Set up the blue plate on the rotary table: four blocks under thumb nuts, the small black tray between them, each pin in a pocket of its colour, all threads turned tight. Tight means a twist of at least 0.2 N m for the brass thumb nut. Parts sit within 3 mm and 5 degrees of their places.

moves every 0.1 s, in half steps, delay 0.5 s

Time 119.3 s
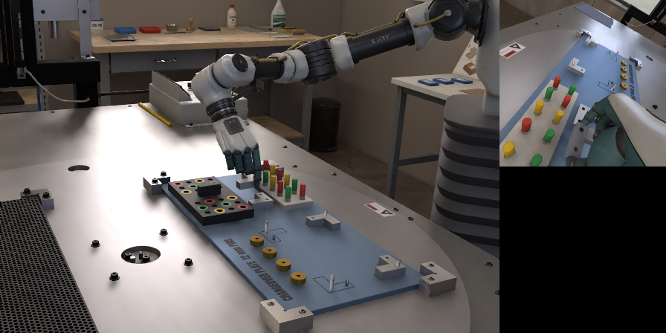C519 R507615570519598508536500407029t515516624i515576626m506544567r490541559l479539554e545564641

R548496382500556502500m500501499r499501499l500501500
R546496382500556502500
R546496382500556500500
R546498384500556502500
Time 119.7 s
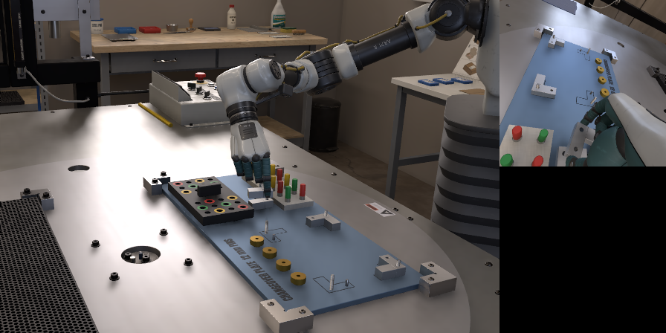C519 R515615548521598501502500400029t515516624i515576626m506544563r490542556l478541551e550573636

R548498384500556502500
R548496384500558502500
R548496384500558502500
R550498384502556502500
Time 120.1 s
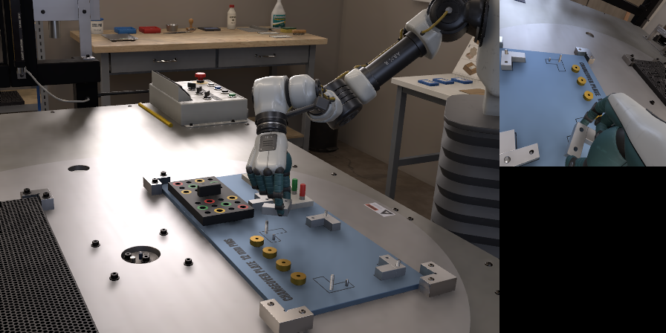C519 R523615525520598493465500406029t516516624i515576626m506545563r490543556l478542551e563589617

R550498386502552502500
R547496390502550502500
R540498408500540502500
R533502432500524502500
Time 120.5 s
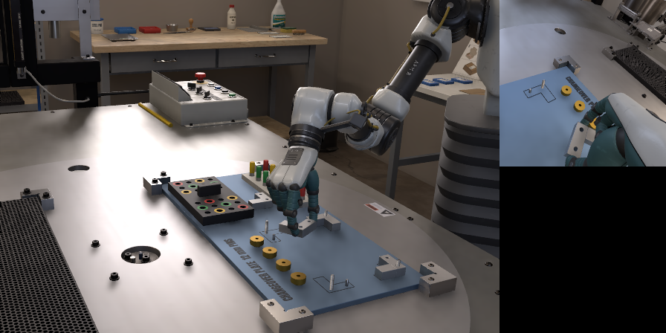C519 R531615502516598485433500426029t516516624i515576626m506545562r490543556l478542551e582594591

R522506459500510502500
hold
hold
hold
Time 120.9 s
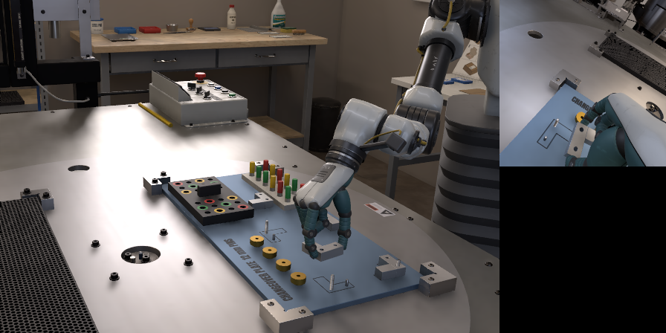C519 R538615483512598482414501449029t516516624i515576626m506545562r490543556l478542551e594587575

hold
hold
R502496500500504500500
R502498500500506500500
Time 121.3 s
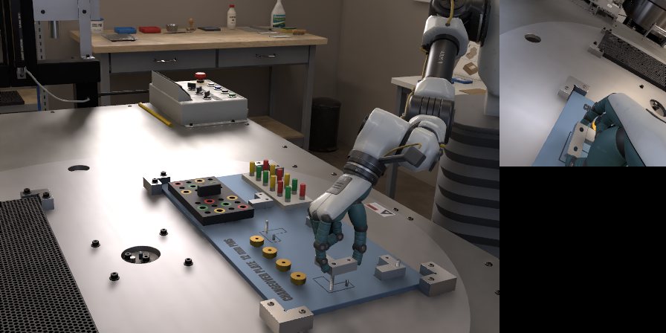C519 R541616476510598481411500455029t516516624i515576626m506545562r490543556l478542551e598579566

R502500500
R502506502
R502506502
R502508502
R502508502
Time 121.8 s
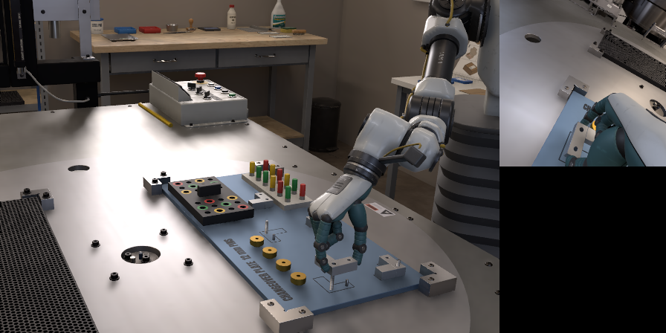C519 R542616476509598481410500456029t516516624i515576626m506545562r490543556l478542551e598579566

R502508502
R504508502
R504506502
R504506502
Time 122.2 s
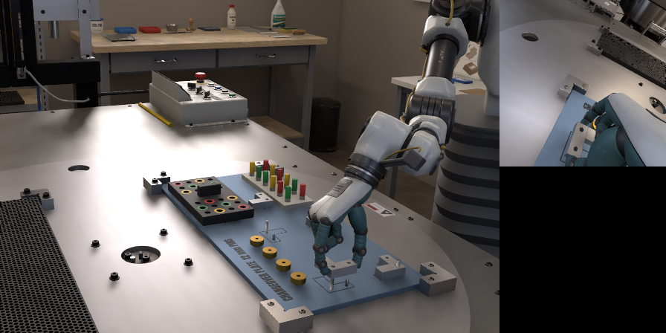C519 R541618476509598481409500458029t516516624i515576626m506545562r490543556l478542551e598579566

R502506500
R502508502
R502508502
R502508502
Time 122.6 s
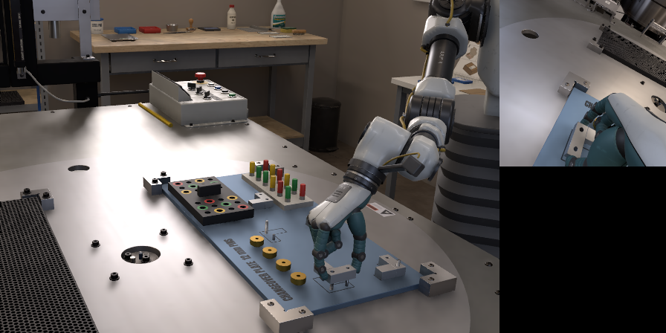C519 R541620476509598481409500458029t516516624i515576626m506545562r490543556l478542551e599579566

R502506500
hold
hold
Rt501514498i501487498
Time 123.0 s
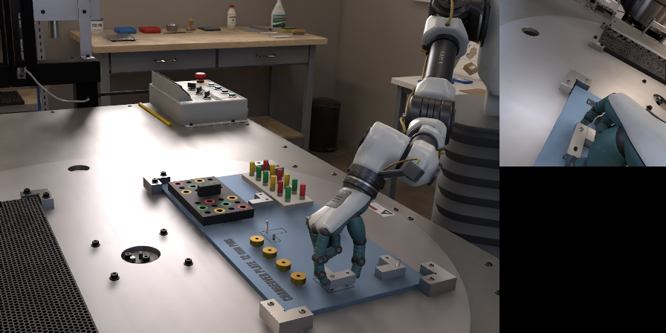C519 R541622476509598481409500458029t516516624i515576626m506545562r490543556l478542551e599579566

Rt500505500i500495500
Rt500499500i500501500
Rt500497500i500503500
Rt500495500i500505500
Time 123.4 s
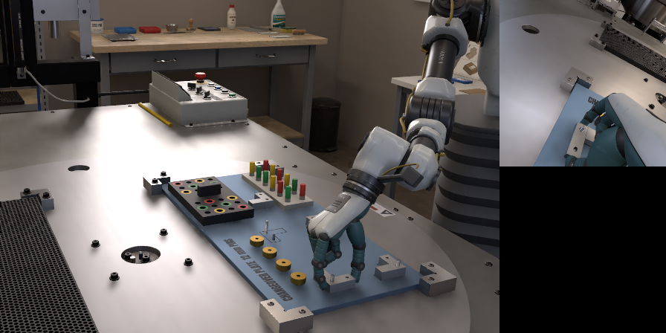C519 R541624476509598481409500458030t516515625i515576626m506545562r490543556l478542551e598579566

Ri500506500m500499505r500500503l501498502
R504496502t500498500i500504500m500498507r500499504l500499503
Ri500501500m500498508r500498507l501498506
Rt500501500m500500506r500500504
Rm500501504r500500503l500500503
R502492502r500500502l500500502
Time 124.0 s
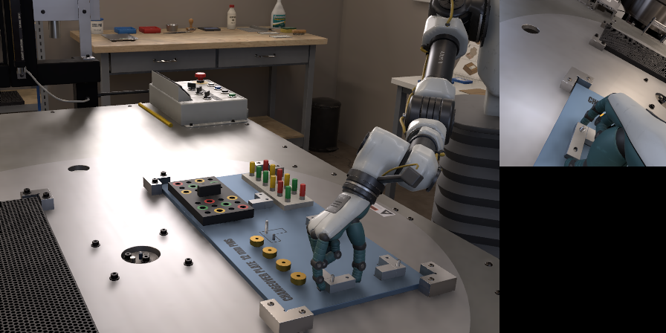C519 R541624476509598481409500458037t516511625i515581626m506545564r490542557l478541552e598579566

R502474504m500500501r500500502
R500456508500496500500m500500501r500500502
R490452532498482500500l501500501
R481460559498468500500r500499501
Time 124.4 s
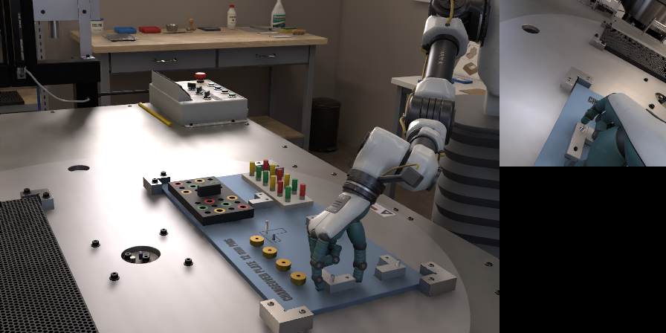C519 R541624476509598481409500458037t516511625i515582626m506544573r490541563l478539557e599579566

R470476589498454498500
R465484602496444496500
R461494612496438496500
R463496612496438496500
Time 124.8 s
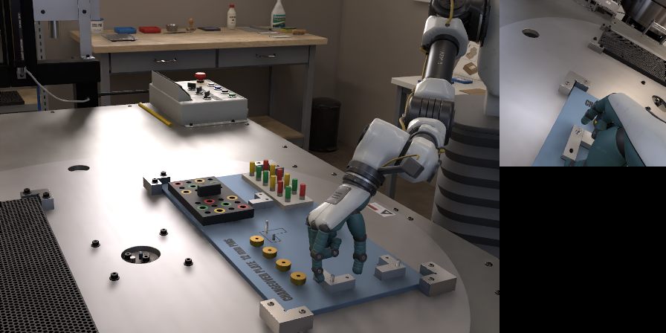C519 R541619476510598481410500456037t516511625i515582626m506544574r490541565l478539559e598579567

R463496610496438496500
R465496610498438494500
R463496612498436494500
R463494612498438492500
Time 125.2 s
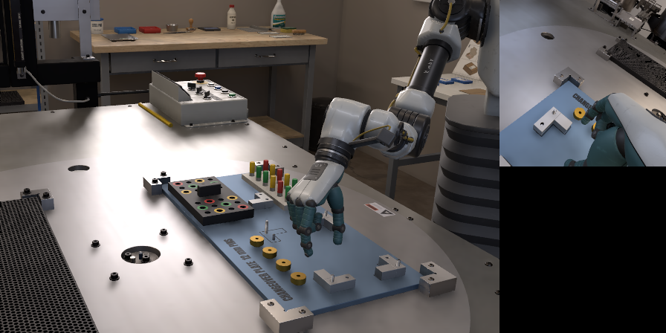C519 R534615496517597484432500427037t516511625i515582626m506544574r490540566l479539559e585592586

R461496612498440492500
R461494610498440492500
R461496610500438494500
R463494610500438494500
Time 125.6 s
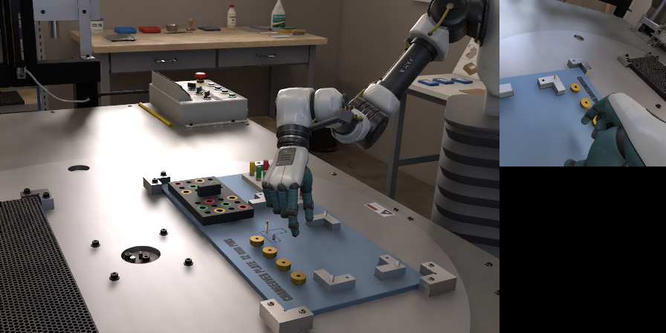C519 R527616517525596491467500406037t516511625i515582626m506544574r490540566l479539559e566590608

R465496606500442494500
R465496602500446494500
R474506583502460494500
R483516557502478496500
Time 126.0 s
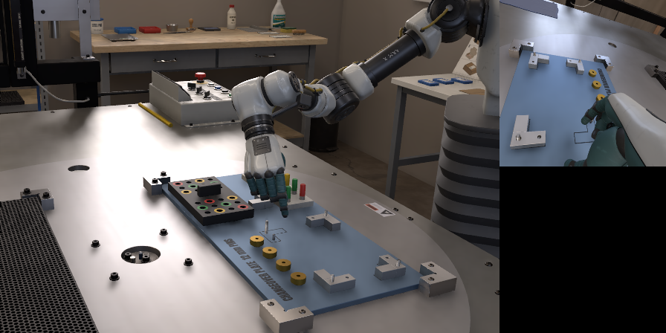C519 R520615539530595502507500400037t516511625i515582626m506544574r490540566l479539559e554579621

R494518532502492498500
hold
hold
hold
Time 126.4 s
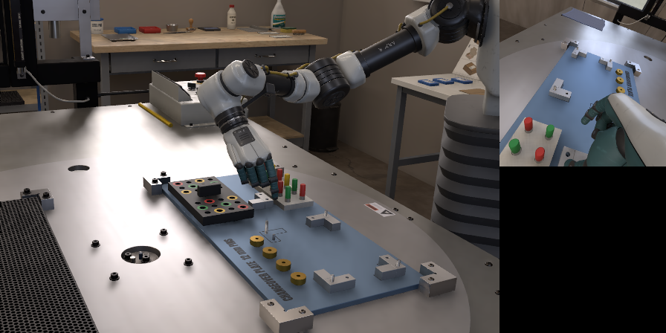C519 R513616558530594513541499409037t516511625i515582626m506544574r490540566l479539559e549571620

R504510500
R504522500
R506526500
R504522502
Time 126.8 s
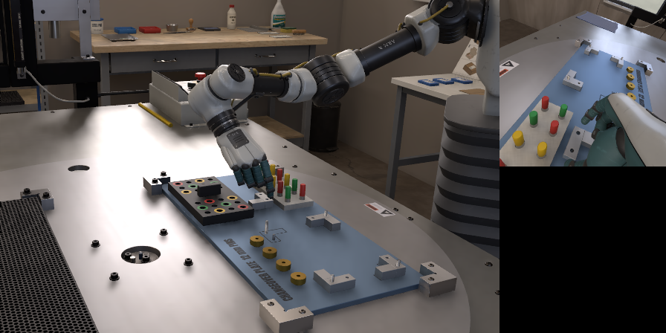C519 R511618562531594515544500410037t516511625i515582626m506544574r490540566l479539559e549571619

R504512502
hold
hold
Rt499500500
hold
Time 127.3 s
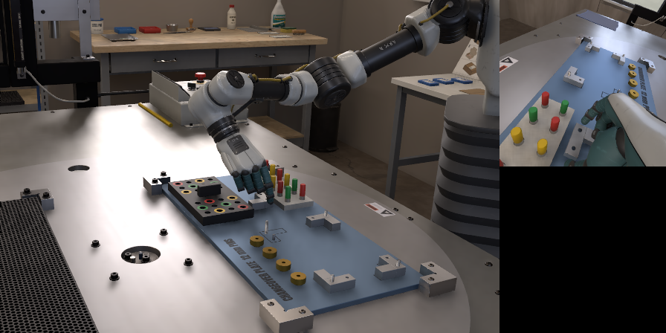C519 R512623561531594515544500410037t516511625i515582626m506544574r490540566l479539559e550572617

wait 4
Rt500504500i500496500
hold
Rt500504500i500495500
Rt500504500i500495500
Rt500504500i500498500
Ri500496499
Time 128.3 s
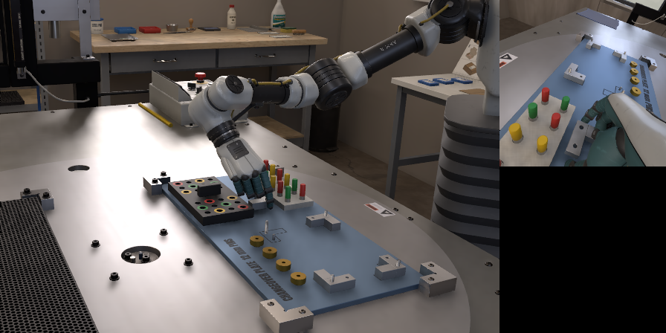C519 R512624562531594515544500410037t515511625i515582626m506544574r490540566l479539559e550572617

Rt501510498i501489498m500500498r500500498l500500498
Rt501516497i502483497m500500497r500500497
R506486502t501517497i502483497m500500497r500500497l501500497
R506468502t501518497i502481496m500500497r500500497
R504456500500508500500m500500497r500500497l501501498
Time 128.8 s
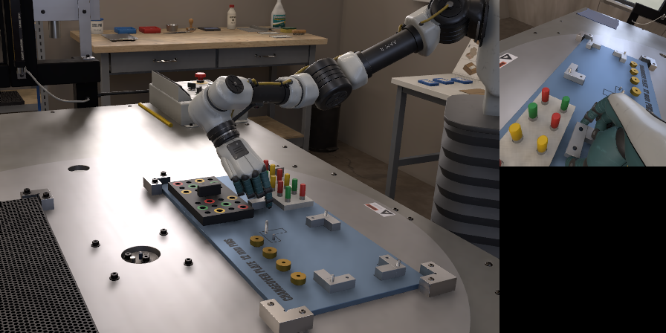C519 R511624562531594515544500410030t515515625i515578626m506544574r490540566l479539559e550572617

R502452494500522500500m500500497r500500497l500500498
R503460488500540500500m500500497r500500497l500500498
R505474482500554500500
R507488478500564500500m500500497r500501497l500501498
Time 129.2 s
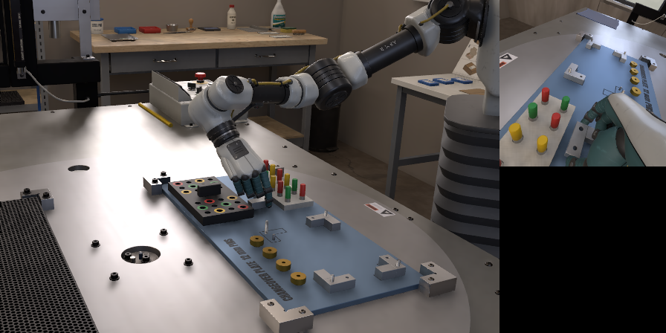C519 R512623561531594515544500410028t515516624i516576625m506544571r490540563l479539557e550572618

R507494476500566500500
R505496476498568500500m500500497l500501498
R505496476498568500500
R507496476498566502500m500501498r500501499l500501499
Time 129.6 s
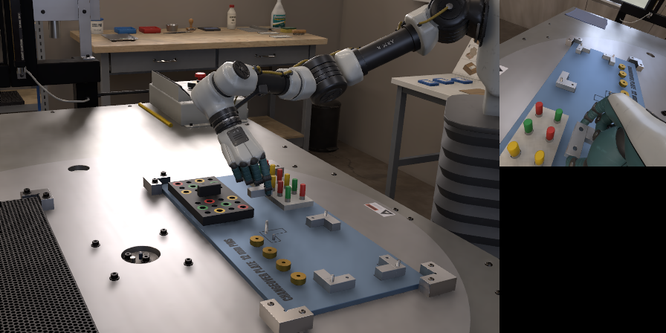C519 R511616560532594511532500405028t515516624i515576625m506544567r490540560l479539554e548571626

R507496476500566502500
R509498474500564500500
R509498474498566500500r500502499
R509498472498566500500
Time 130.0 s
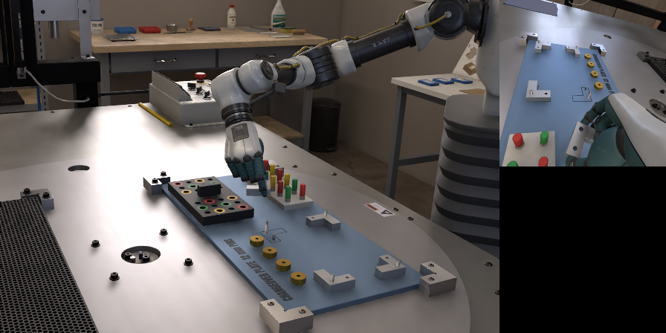C519 R512615554534594495485501401029t515516624i515576625m506544564r490541557l478541552e547564646

R507496472498568500500
R507494472500568500500
R507496472500568502500
R507498472500568502500
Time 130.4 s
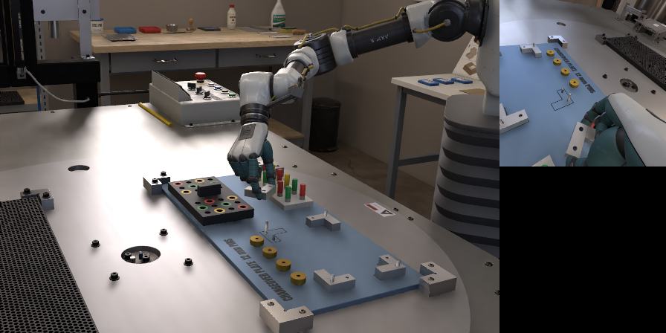C519 R513615550529594484449501414029t515516624i515576625m506545562r490542556l478542551e547562652

R507498472500568500500
R507498472502568500500
R509498470502568500500
R511500471502568500500
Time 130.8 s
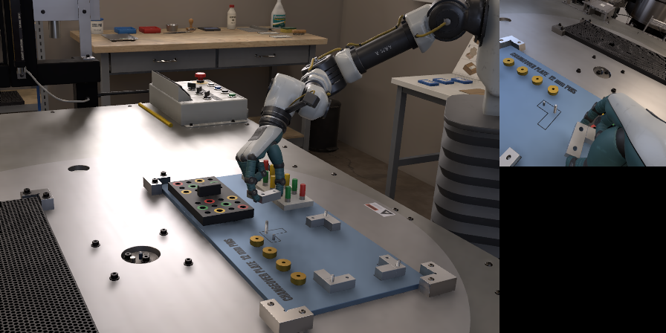C519 R514615544518594471414500448029t515516624i515576625m506545562r490543556l478542551e557583645

R511500471502568500500
R509500470502566498500
R510498468502566500500
R509496470502566500500
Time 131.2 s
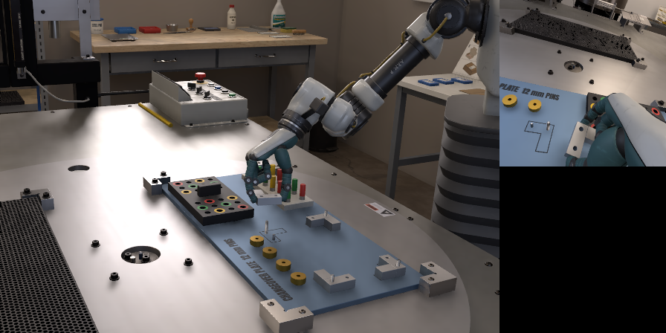C519 R514615539503594465400500491029t515516624i515576625m506545562r490543556l478542551e573599623

R511496471502568500500
R509496470500566500500
R509496470500566500500
R507498470500560500500
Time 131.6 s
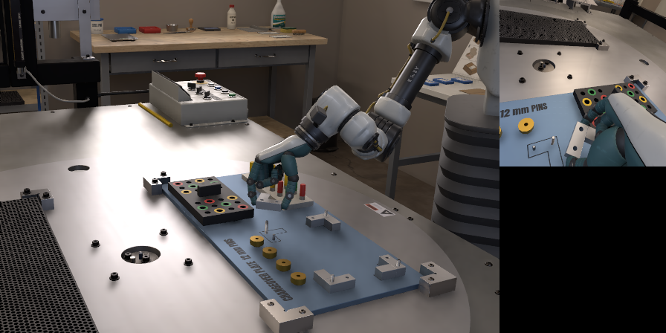C519 R515615533488594468406500534029t515516624i515576625m506545562r490543556l478542551e585601601

R506502468500550500500
R505504474500534500500
R505500486
R504498498500504500500
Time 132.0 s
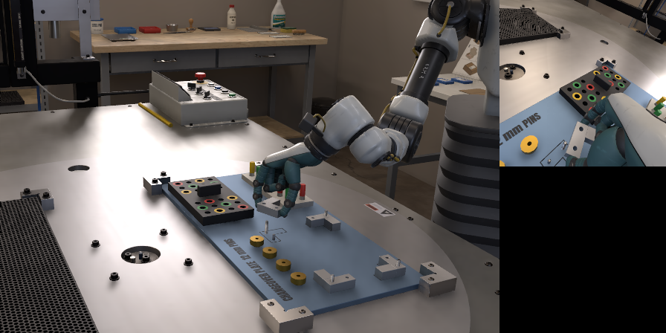C519 R516615527475594476430500572029t515516624i515576625m506545562r490543556l478542551e589591582

hold
hold
hold
hold
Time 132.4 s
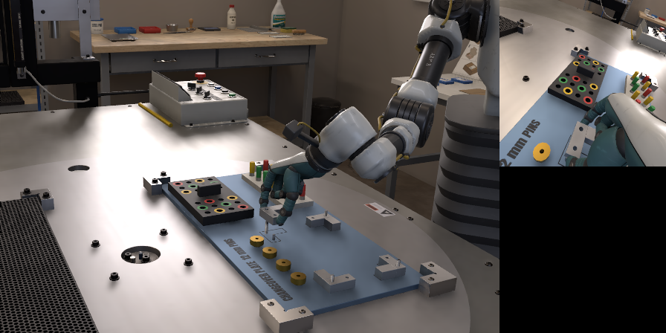C519 R516616522470594485454500589029t515516624i515576625m506545562r490543556l478542551e589581572

hold
hold
hold
R502496500500502500500
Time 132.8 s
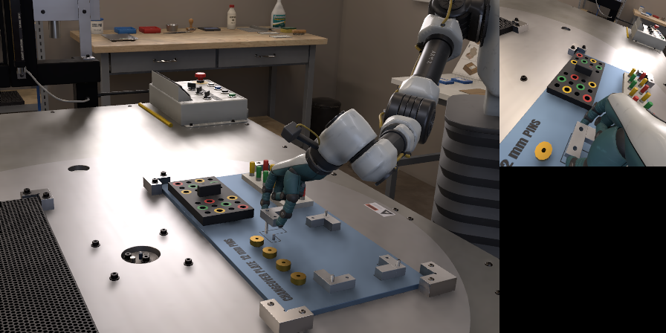C519 R516617522469594485455500590029t515516624i515576625m506545562r490543556l478542551e589580571

R504498500500504500500
R504498498500504500500
R504502500
R502504500
R502508502
R504508502
R504508502
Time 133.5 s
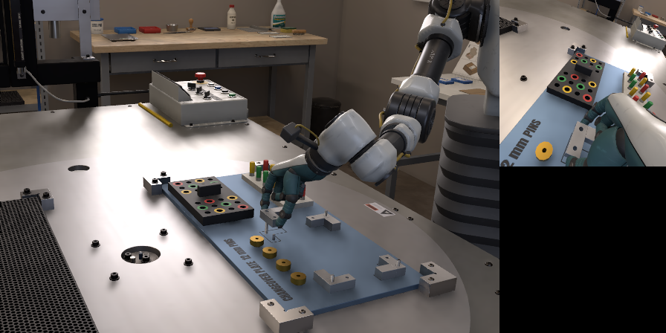C519 R516617522469594486456500590029t515516624i515576625m506545562r490543556l478542551e589579570

R504506502
R502506502
R502506500
R502506500
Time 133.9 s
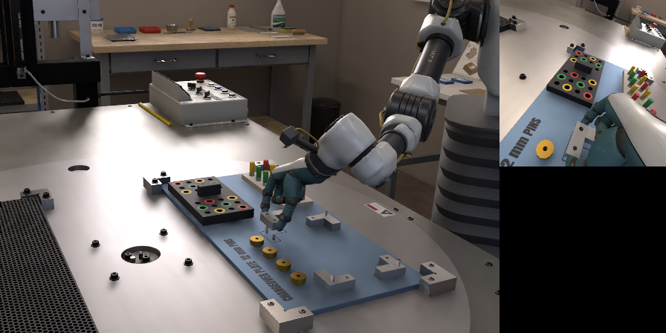C519 R516618521469594486457500590029t515516624i515576625m506545562r490543556l478542551e589578570

R504506502
R504506502
R504510502
R502508500
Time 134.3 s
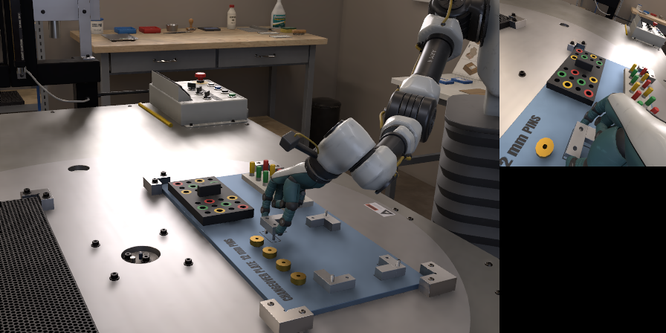C519 R516621521469594486457500590029t515516624i515576625m506545562r490543556l478542551e589579570

hold
R504500502
hold
hold
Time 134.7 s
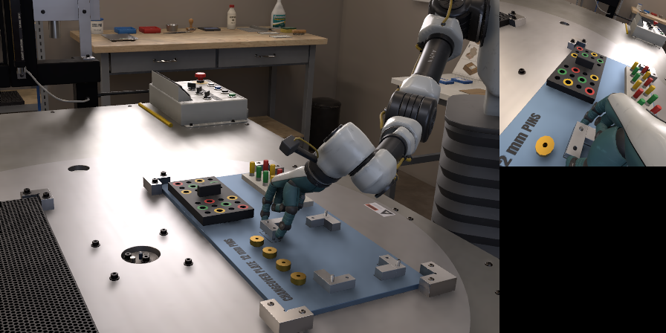C519 R516623522469594486457500590029t515516624i515576625m506545562r490543556l478542551e589578570

Rt501510499i501490499
Rt500501500i500499500
Rt500498500i500502500
Rt499496500i500503500
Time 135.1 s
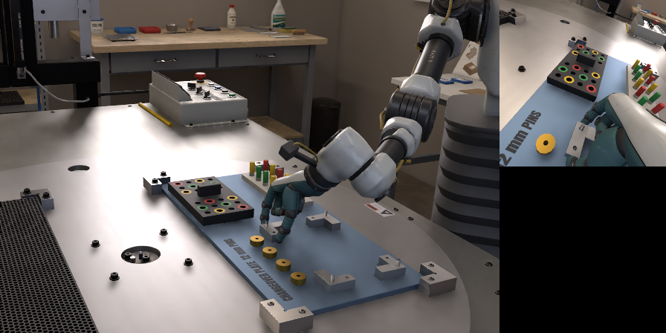C519 R516624521469594486457500590029t515516624i515576625m506545562r490543556l478542551e589578570

Rt499495500i500504500
hold
hold
Rt500497500
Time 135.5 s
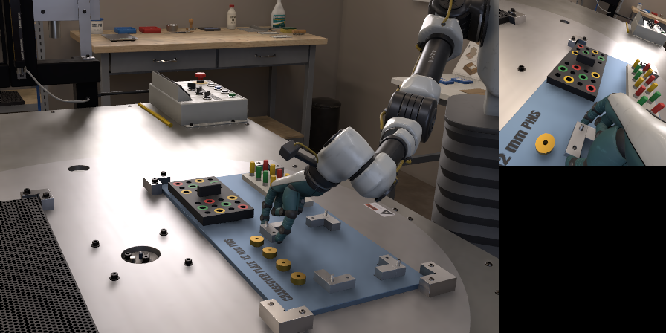C519 R516624521469594486457500590032t516515624i515578625m506545562r490543556l478542551e589579570

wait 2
R502488500t499498500
R502472500500496500500
R500460500502486496500t499500500m500499502r500499501l500499501
R498462502504468492500t500501500m500499506r500499502l500500503
R496470500509454488500t500502500r500498506l500499503
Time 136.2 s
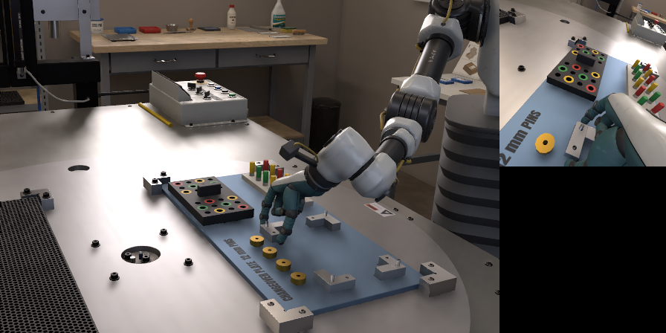C519 R516624521469594486457500590038t516510624i515581625m506545562r490543556l478542551e589579570

R492474494509448488500i500501500m500500506r500499504l501498506
R491478488511448488500m500500506r500499506
R487482483510448490500m500500505r500499505l500500503
R487488481512448491500r500499503l500500502
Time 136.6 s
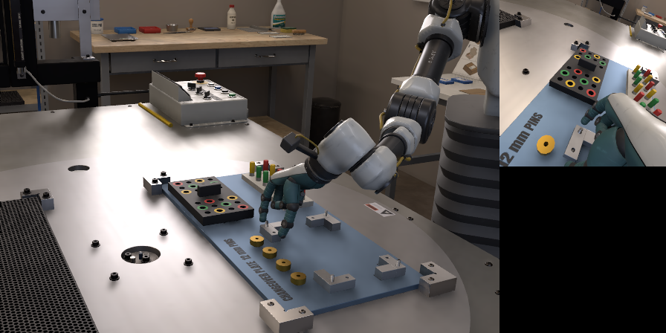C519 R516619521473595484449500586038t515509624i515581625m506544565r490543557l478541552e589581572

R487492479512448493500r500500502
R487494479512448495500m500500501
R485496481512448495500
R485498481514448495500
